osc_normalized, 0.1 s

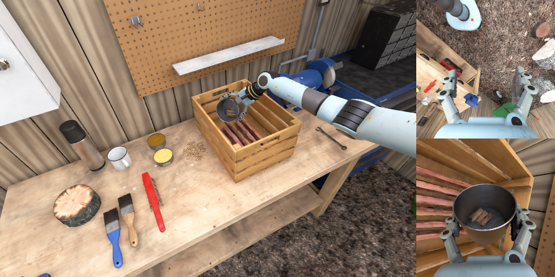R 572 -704 178, 68 -5 -73, 67 -37 65, 96. L 267 330 498, 0 0 -100, 0 100 0, 104. Camera 360 35 771, 29 -64 -71, -94 -33 -9

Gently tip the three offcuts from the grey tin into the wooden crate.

[-0.010, -0.039, -0.103, -0.084, 0.030, 0.026, -0.53, 0.002, -0.001, 0.000, 0.000, 0.000, 0.000, -1.00]
